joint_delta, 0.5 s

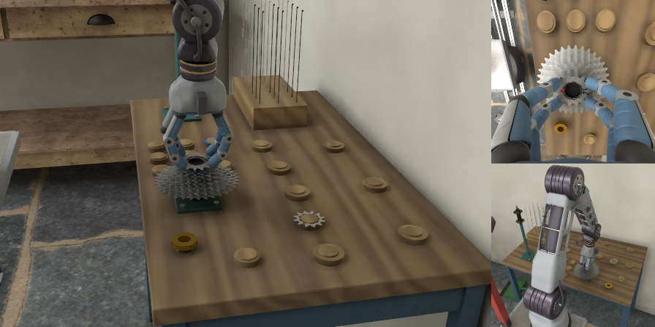R joints 3 24 127 11 31 -13, 728 1 94, -2 10 -99, 100 -1 -2, 36, tips 19 -25 146, 18 26 146, -18 26 146, -18 -27 147. Torso joints 320. Base. Camera 598 -937 519, 20 88 -42, 98 -22 1

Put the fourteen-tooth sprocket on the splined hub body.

R477501498433495582485t500506498i500491498m500492498r500511497 B500500500
